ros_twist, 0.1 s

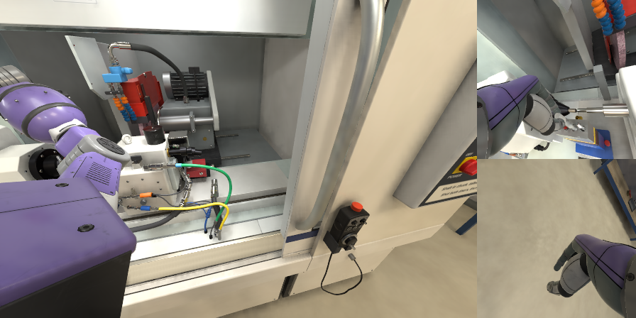R 60 -372 640, -48 4 -88, 68 -62 -39, 13, tips 14 27 125, 15 67 125, 6 43 74, -10 40 66. L 107 829 1218, 1 0 -100, -15 -99 -1, 3, tips 15 -34 124, 16 -58 126, 6 -45 62, -11 -43 56. Base. Head 37 31. Camera 75 54 1457, 68 52 -52, 60 -80 0

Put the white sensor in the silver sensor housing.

right_twist: {linear: {x: 0.000, y: 0.000, z: 0.000}, angular: {x: 0.00, y: 0.00, z: 0.00}}
right_gripper: {position: 0.013}
right_thumb: {thumb_x: 0.000, thumb_y: 0.000, thumb_z: 0.000}
right_index: {index_x: 0.000, index_y: 0.000, index_z: 0.000}
right_middle: {middle_x: 0.000, middle_y: 0.000, middle_z: 0.000}
right_ring: {ring_x: 0.000, ring_y: 0.000, ring_z: 0.000}
left_twist: {linear: {x: 0.001, y: 0.000, z: -0.026}, angular: {x: 0.00, y: 0.00, z: 0.00}}
left_gripper: {position: 0.000}
left_thumb: {thumb_x: 0.000, thumb_y: 0.000, thumb_z: 0.000}
left_index: {index_x: 0.000, index_y: 0.000, index_z: 0.000}
left_middle: {middle_x: 0.000, middle_y: 0.000, middle_z: 0.000}
left_ring: {ring_x: 0.000, ring_y: 0.000, ring_z: 0.000}
cmd_vel: {linear: {x: 0.000, y: 0.000}, angular: {z: 0.00}}
head: {pan: 0.00, tilt: 0.00}
